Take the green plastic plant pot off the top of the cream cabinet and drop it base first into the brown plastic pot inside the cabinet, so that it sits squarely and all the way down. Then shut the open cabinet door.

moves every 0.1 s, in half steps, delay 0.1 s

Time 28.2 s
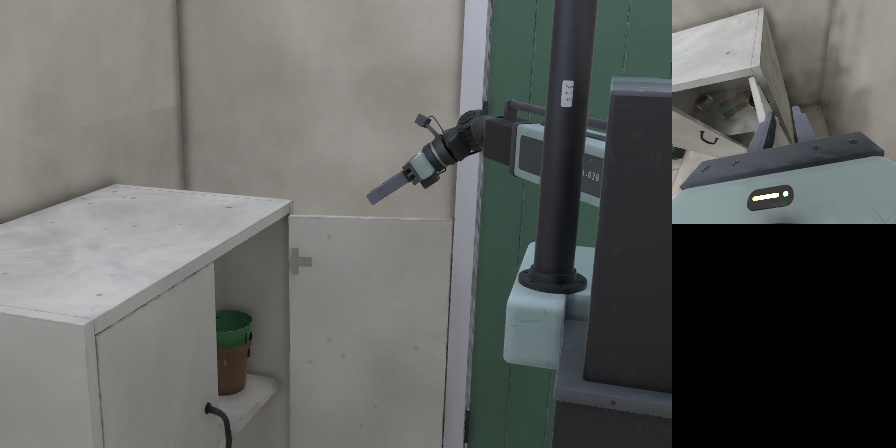C516 R522604675423561519525500597030e580563638

R536532524496498482500
R517542503494500477500
R504546490494500475500
R503540486496500476500
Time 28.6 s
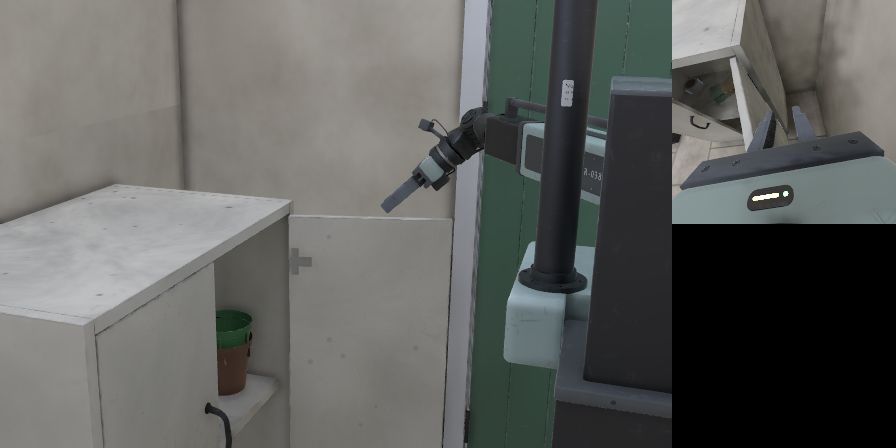C516 R527612677434573516524500597030e579563642

R501526473497500483500
R501514462497500489500
R498506456
R497502455499498499500
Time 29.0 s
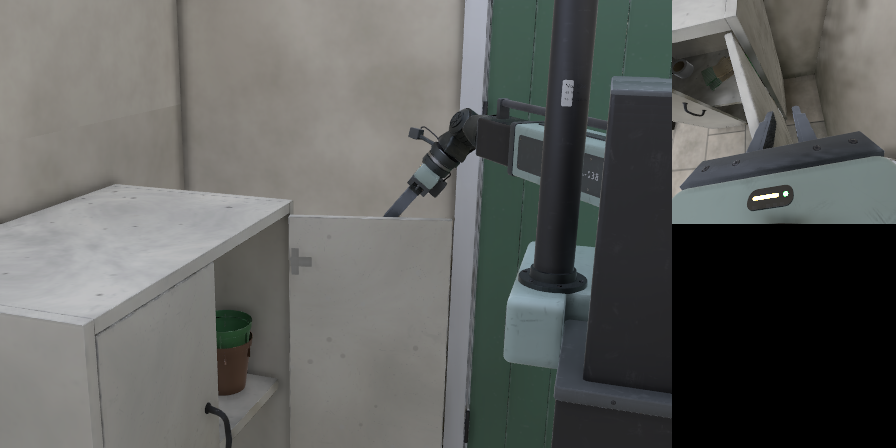C516 R527616670441579515524500597029e575563636

R497502443500494500500
R495500434500494500500
R489500422499492501500
R481500414499490501500
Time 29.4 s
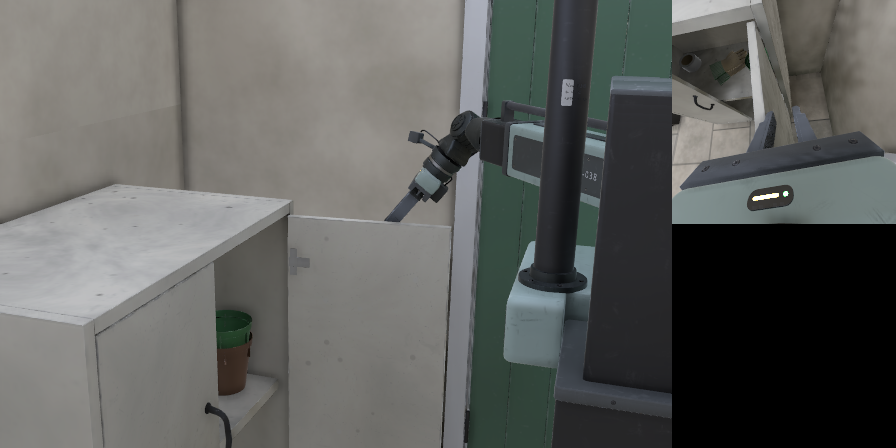C516 R526616656440579512520500598030e575563624

R471500413500488500500
R461498414500488500500
R454498418500488500500
R445500424500490500500
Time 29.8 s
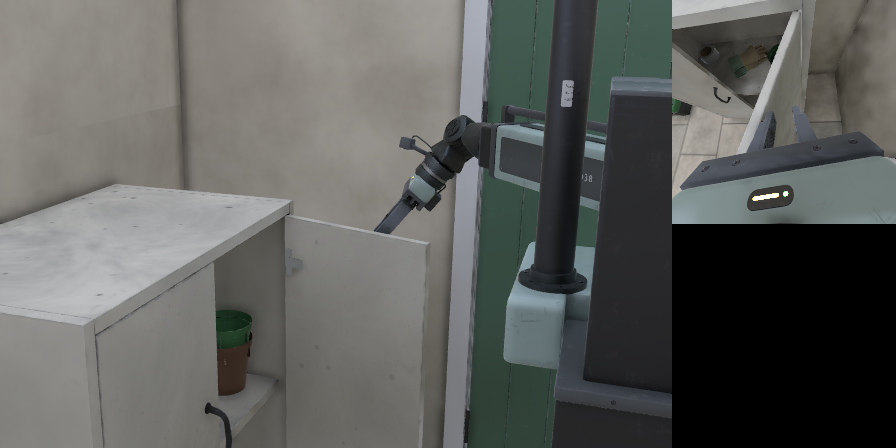C516 R518616637439579508511499599030e570563609

R437500430500492500500
R434498436499494501500
R429498444499496501500
R425498451
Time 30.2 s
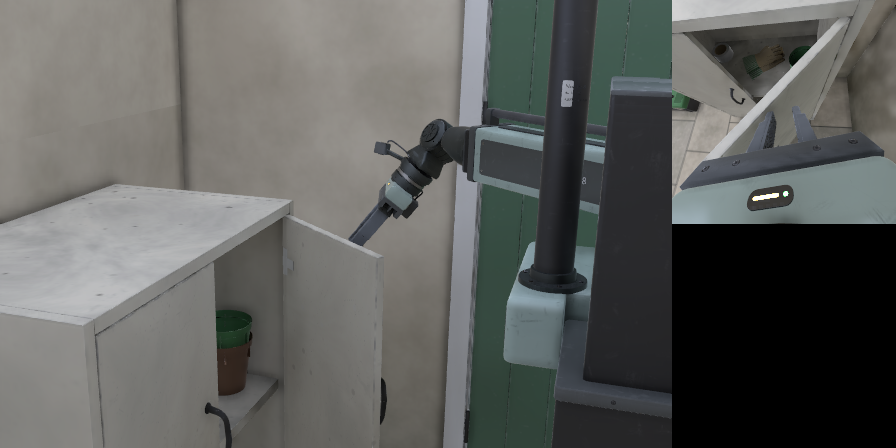C516 R503616623439579505507499600030e558563598

R425498463499502501500
R426498470499506501500
R429498478500508500500
R431498482500510500500
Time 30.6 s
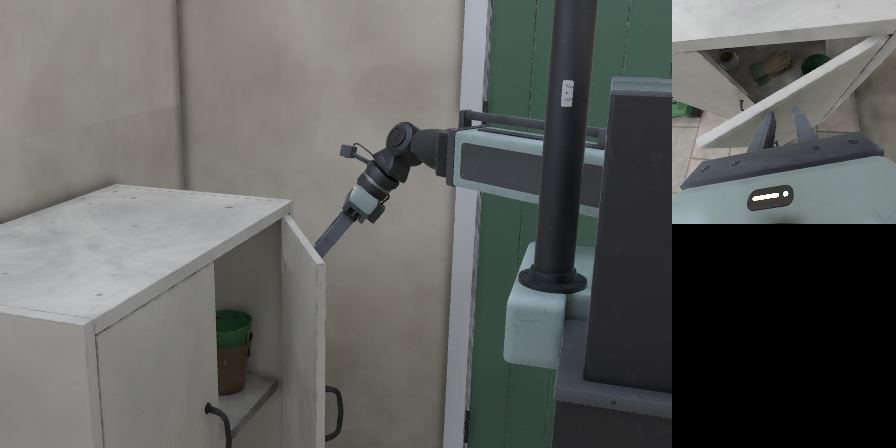C516 R489616616439579506510500599030e548563593

R438498489499512501500
R442498494499514501500
R446498498500514500500
R451498502500514500500
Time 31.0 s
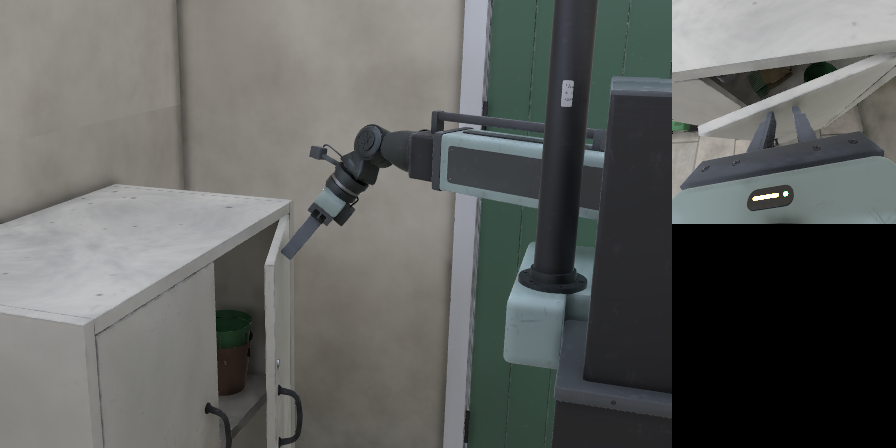C516 R473616614440579513521500598030e532563588

R456498505500514500500
R462498505500512500500
R469498503500510500500
R475498503500510500500
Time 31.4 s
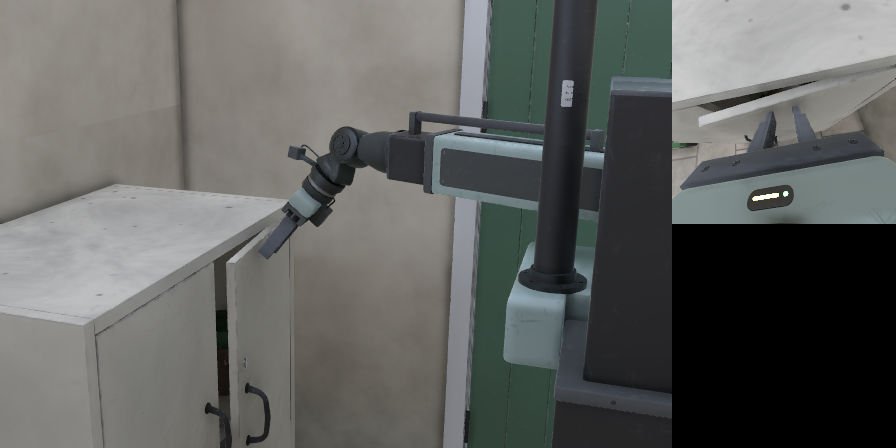C516 R465616615441579519530500595030e524563586

R479498504500508500500
R484500504500506500500
R490500502
hold
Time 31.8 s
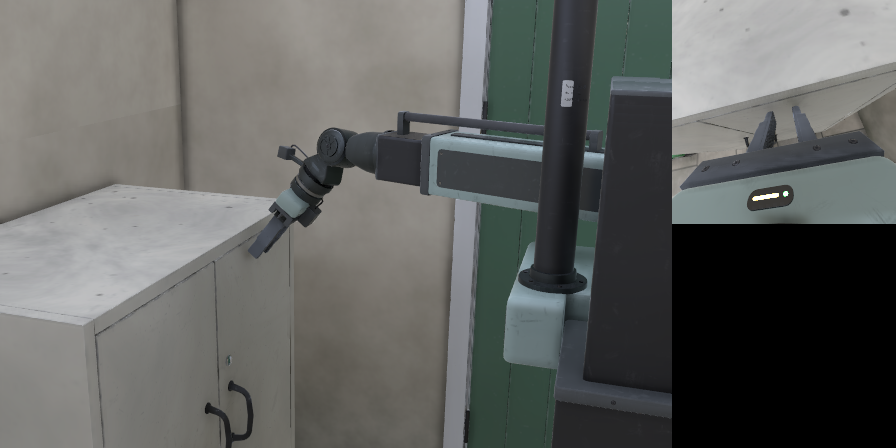C516 R461616615442579521535500594030e520563586

hold
hold
R521496493500500503510
R542494485501502504537
R559490480503500506500
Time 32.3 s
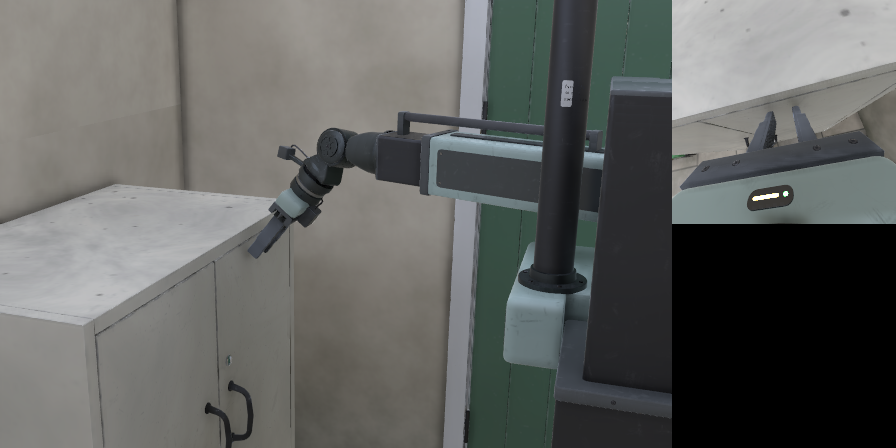C516 R464615614441578522535500594030e525563583

R566490478503500506540
R555490490501500507540
R531492503501500504525
R513496507
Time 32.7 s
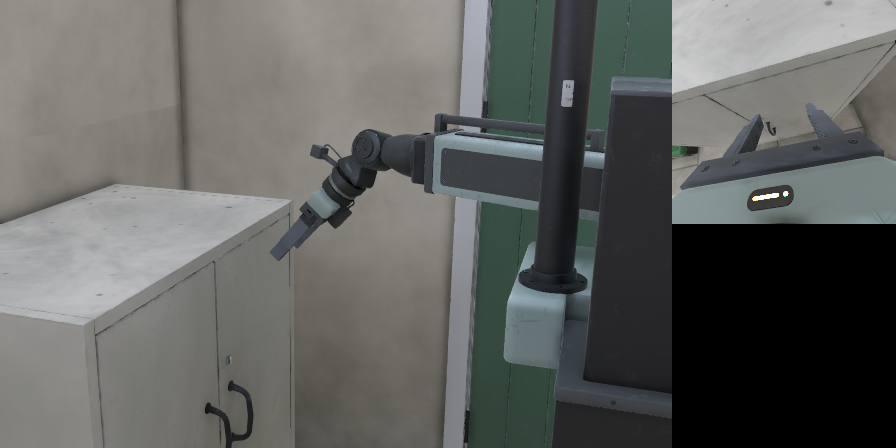C516 R476613611438575523535500594088e538563579

hold
R499498501500500500500
hold
hold
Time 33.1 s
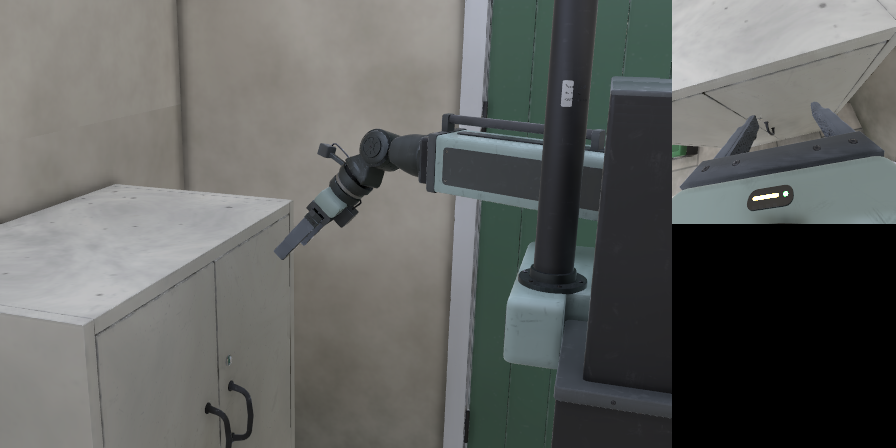C516 R477613612437574523535500594090e538563580

hold
hold
hold
hold
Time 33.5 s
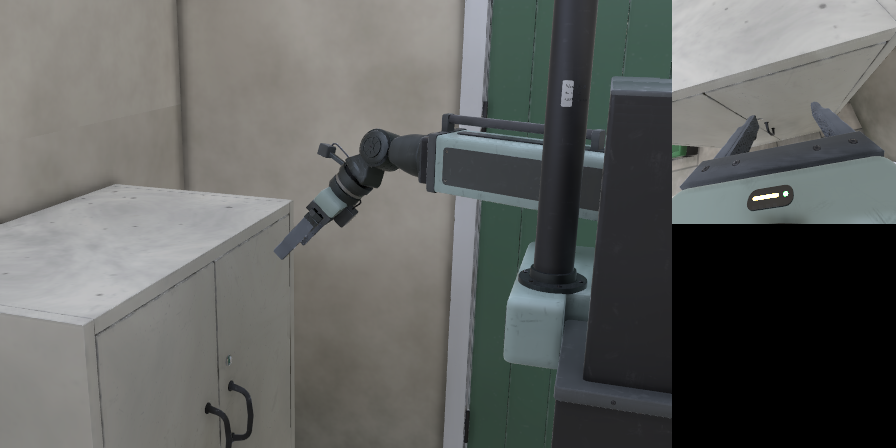C516 R477613612437574523535500594090e538563580

hold
hold
hold
hold
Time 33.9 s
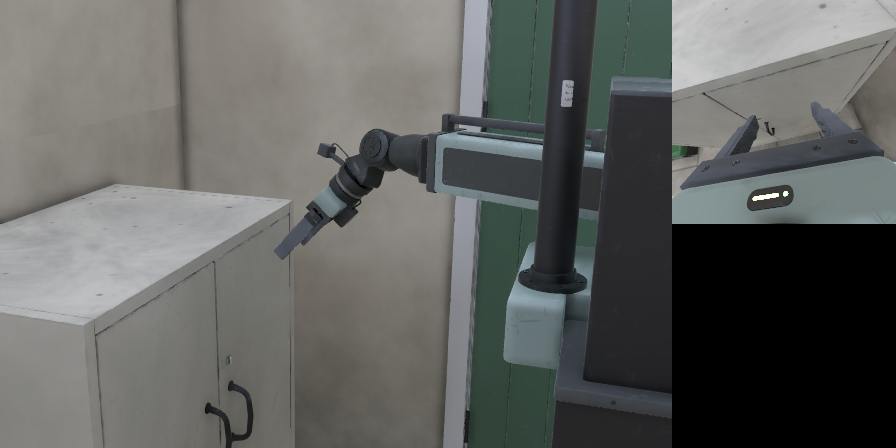C516 R477613612437574523535500594090e538563580

done
